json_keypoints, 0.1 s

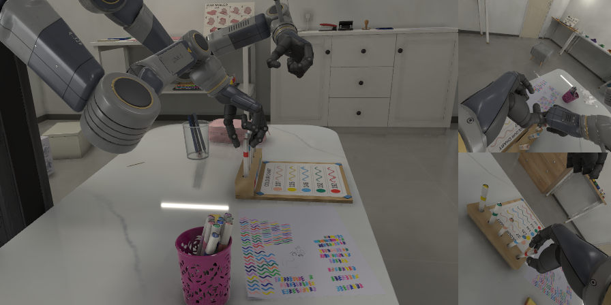R 444 88 134, 2 -6 -100, 94 34 0, 21, tips 15 29 124, 24 64 125, 7 65 126, -10 42 60, -22 40 54. L 529 153 287, -40 -74 -54, -90 43 8, 14, tips 17 -27 107, 17 -67 108, 7 -43 74, -10 -40 66, -22 -39 59. Base. Camera 550 -766 404, -16 93 -33, 99 15 -3
{"right": {"points": [441.7, 95.4, 253.7, 425.1, 81.5, 133.9, 463.4, 95.3, 133.9], "thumb": [14.9, 28.8, 124.2], "index": [23.8, 64.3, 125.4], "middle": [6.9, 64.8, 125.6], "ring": [-10.0, 41.7, 59.8], "little": [-21.7, 40.1, 54.2]}, "left": {"points": [577.0, 242.2, 351.5, 513.7, 160.2, 288.6, 543.9, 145.9, 285.8], "thumb": [17.2, -26.6, 106.6], "index": [17.1, -67.1, 108.2], "middle": [6.6, -43.3, 73.6], "ring": [-9.7, -40.4, 66.0], "little": [-21.6, -39.0, 59.2]}, "base": [0.0, 0.0, 0.000]}

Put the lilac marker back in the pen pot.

{"right": {"points": [442.3, 95.1, 254.0, 425.1, 80.9, 134.3, 464.7, 95.2, 134.3], "thumb": [14.9, 27.8, 124.2], "index": [23.8, 64.4, 125.4], "middle": [6.8, 65.8, 125.6], "ring": [-10.0, 41.7, 63.8], "little": [-21.9, 40.0, 56.9]}, "left": {"points": [577.0, 242.1, 351.5, 513.5, 160.3, 288.6, 544.1, 145.8, 285.8], "thumb": [16.9, -26.2, 107.4], "index": [16.8, -67.4, 108.1], "middle": [6.7, -43.8, 73.0], "ring": [-9.7, -40.5, 66.1], "little": [-21.2, -39.5, 58.8]}}
